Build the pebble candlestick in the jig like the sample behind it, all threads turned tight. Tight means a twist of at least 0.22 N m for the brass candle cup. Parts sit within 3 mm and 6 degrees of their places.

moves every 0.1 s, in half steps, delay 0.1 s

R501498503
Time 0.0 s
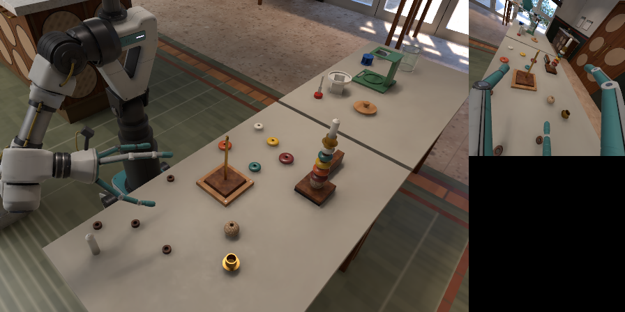C542 R459654404585536538541499409175t500404700i583548700m417548700e348685424

B499504506
B497513521
R502496505 B494526539
B492535552
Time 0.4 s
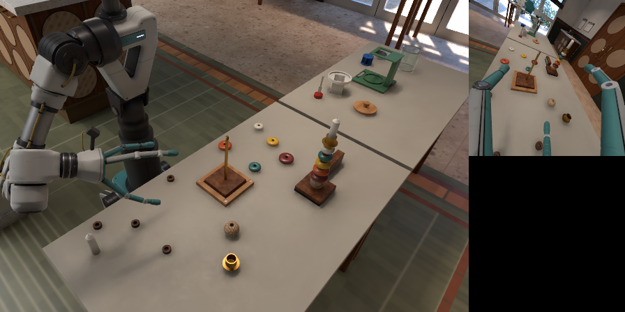C542 R464654407584536541544499410175t500404700i583548700m417548700e352685424

B492537556
B493531549
B496520532
hold
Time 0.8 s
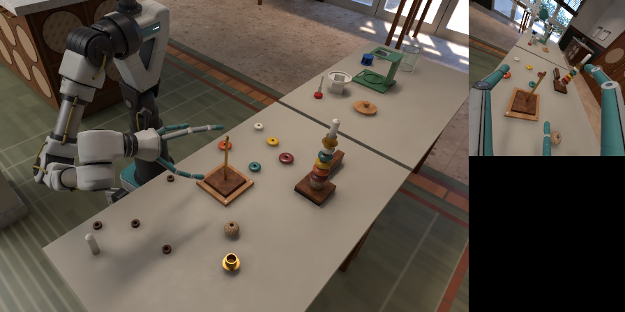C542 R489653432577537552557499418175t500404700i583548700m417548700e374684429

hold
hold
hold
hold
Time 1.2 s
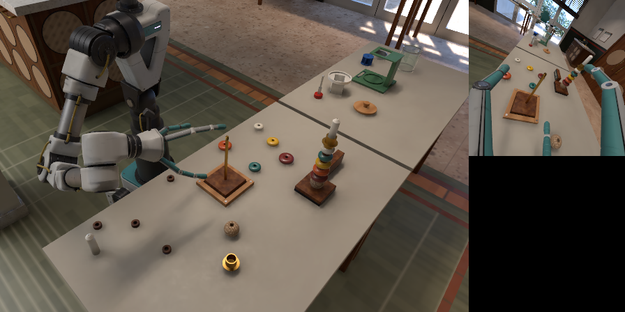C542 R488654430577536553557499418175t500404700i583548700m417548700e376685430

hold
hold
hold
hold
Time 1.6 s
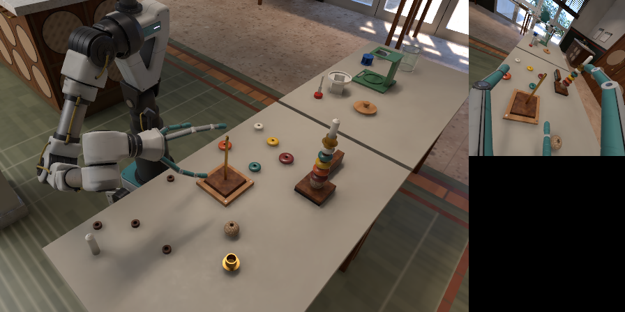C542 R489654432576536553558499418175t500404700i583548700m417548700e376685430

hold
R500492519494494506500t500501500i499499500m501499500
R500486535488488512500t500507500i494497500m506497500
R501478552480480521500t500512500i490494500m510494500
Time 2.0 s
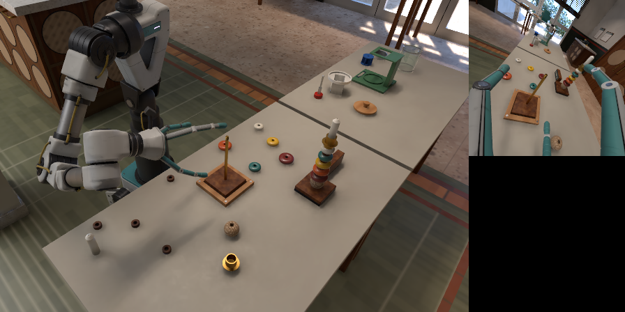C542 R489653433575538554559499419175t500405700i582547700m418547700e377684430

R502476559476478525500t500511500i490495500m510494500
R500474563471476529500t500511500i491495500m509495500
R498476557468480530500t500511500i491495500m510495500
R492478549466484529500t500511500i491494500m509495500
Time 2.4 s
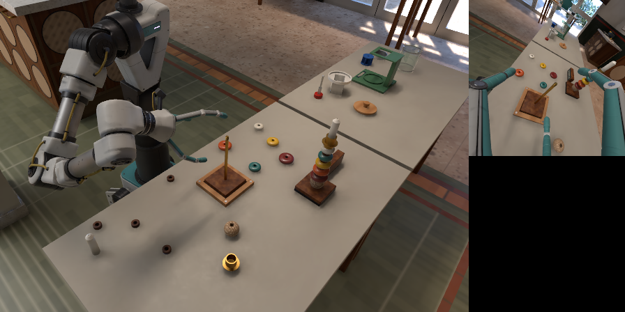C542 R488651443561556556569497428147t500420700i569540700m430540700e380673417

R487480537465488528500t500511500i491494500m509494500
R485480526465492528500t500511500i491494500m509494500
R485480514463496527500t500511500i490495500m510494500e540404445
R484482504461502526500t500511500i490495500m510495500e531398451
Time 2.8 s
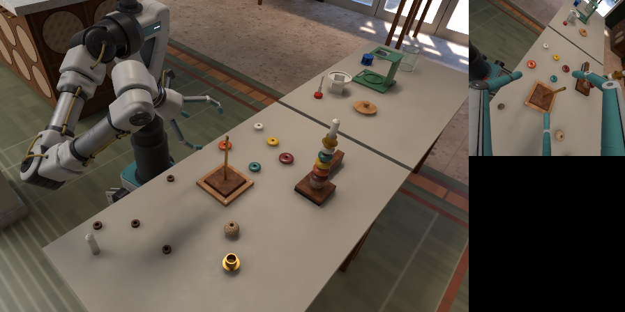C542 R486649448546576546574495433119t500435700i558533700m443533700e388657404

R481482496461506523500t500511500i490495500m510495500e525396459
R480480490459508522500t500511500i490494500m510494500e523402465
R480478483460510520500t500511500i490494500m510494500e526410471
R481476477461514519500t500511500i490494500m510494500e525416478
